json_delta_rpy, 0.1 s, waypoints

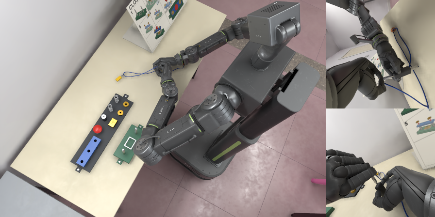R 422 84 51, -7 95 -29, 100 8 1, 7, tips 15 25 91, 15 51 92, 6 38 53, -9 37 47, -18 35 43. L 429 76 98, 90 -6 -43, -1 98 -18, 0, tips 14 -33 90, 16 -44 92, 6 -38 52, -8 -36 47, -19 -36 42. Base. Camera 80 643 1292, 15 -32 -94, -79 -60 8

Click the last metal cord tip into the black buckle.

{"right": {"position": {"x": 0.8, "y": 0.2, "z": 1.1}, "grip": 0.00, "thumb": {"thumb_x": 0.0, "thumb_y": 11.0, "thumb_z": -5.0}, "index": {"index_x": 2.0, "index_y": -10.0, "index_z": -5.0}, "middle": {"middle_x": 0.0, "middle_y": 0.0, "middle_z": -0.1}, "ring": {"ring_x": -0.3, "ring_y": -0.5, "ring_z": -0.4}, "little": {"little_x": 0.6, "little_y": -0.8, "little_z": 0.7}}, "left": {"position": {"x": -0.1, "y": -0.5, "z": -3.5}, "rotation": {"roll": 0.0, "pitch": 5.6, "yaw": -1.0}, "thumb": {"thumb_x": 2.0, "thumb_y": -10.0, "thumb_z": -6.0}, "index": {"index_x": 2.0, "index_y": 10.0, "index_z": -6.0}, "middle": {"middle_x": 0.0, "middle_y": 0.0, "middle_z": 0.7}, "ring": {"ring_x": 0.0, "ring_y": -0.1, "ring_z": -0.2}, "little": {"little_x": 0.5, "little_y": 0.9, "little_z": 1.0}}, "base": {"forward": 0.0, "left": -0.1, "turn_left": 0.0}}
